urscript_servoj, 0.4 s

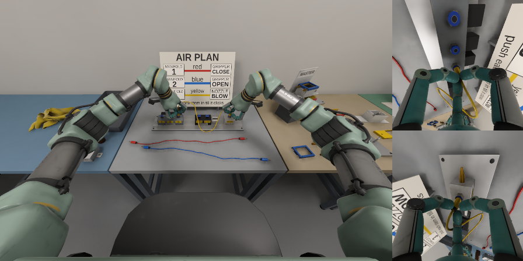R joints 76 35 -67 82 -137 94 46, 653 -184 75, 35 23 -91, -82 54 -18, 12, tips 0 -16 132, 11 6 131, -12 7 130. L joints 77 23 -66 77 -143 102 44, 653 99 77, 29 -21 -93, 86 48 16, 6, tips 0 13 131, 5 -3 128, -11 -7 131. Torso joints 330. Base. Head 0 46. Camera 106 0 516, 69 0 -72, 0 -100 0
servoj([1.3221, 0.6103, -1.1674, 1.4365, -2.3829, 1.6403, 0.8055]) # right
rq_move(233) # right
set_thumb([0.000, -0.016, 0.132]) # right
set_index([0.011, 0.006, 0.131]) # right
set_middle([-0.012, 0.007, 0.130]) # right
servoj([1.3377, 0.4015, -1.1474, 1.3406, -2.4980, 1.7750, 0.7721]) # left
rq_move(244) # left
set_thumb([0.000, 0.013, 0.131]) # left
set_index([0.005, -0.003, 0.128]) # left
set_middle([-0.011, -0.007, 0.131]) # left
set_torso([0.330])
set_base([0.000, 0.000, 0.0000])
set_head([0.0005, 0.8027])

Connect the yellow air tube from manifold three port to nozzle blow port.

servoj([1.3444, 0.6259, -1.1688, 1.4621, -2.3746, 1.6674, 0.8080]) # right
rq_move(207) # right
set_thumb([0.000, -0.022, 0.133]) # right
set_index([0.019, 0.011, 0.132]) # right
set_middle([-0.019, 0.011, 0.132]) # right
servoj([1.3604, 0.4121, -1.1507, 1.3605, -2.4890, 1.8016, 0.7738]) # left
rq_move(211) # left
set_thumb([0.000, 0.021, 0.132]) # left
set_index([0.017, -0.010, 0.132]) # left
set_middle([-0.018, -0.011, 0.132]) # left
set_base([0.000, 0.000, 0.0003])
